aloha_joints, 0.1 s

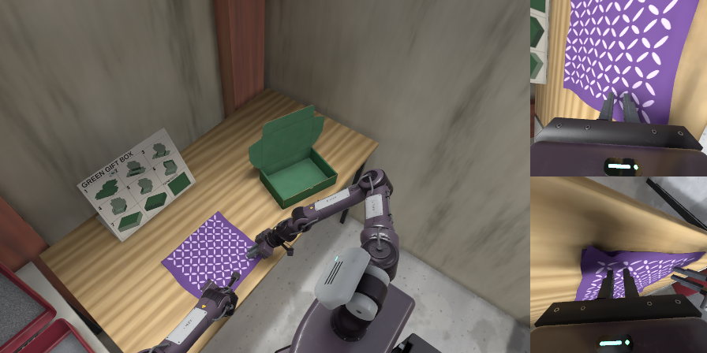R joints 78 66 -116 110 -13 -10 -84, 497 -176 801, 48 47 -74, -47 85 23, 16. L joints 85 27 -120 106 -33 -45 66, 513 32 804, 61 -17 -77, -79 -12 -60, 16. Torso joints 707. Base. Camera 53 302 2073, 39 -50 -77, -78 -63 1
[1.484, 0.474, -2.092, 1.844, -0.584, -0.792, 1.159, 0.14, 1.353, 1.144, -2.028, 1.917, -0.224, -0.175, -1.469, 0.14, 0.707, 0.000, 0.000, 0.000]

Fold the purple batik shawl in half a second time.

[1.483, 0.473, -2.093, 1.841, -0.582, -0.790, 1.158, 0.15, 1.349, 1.143, -2.029, 1.915, -0.219, -0.175, -1.472, 0.14, 0.707, 0.000, 0.000, 0.000]
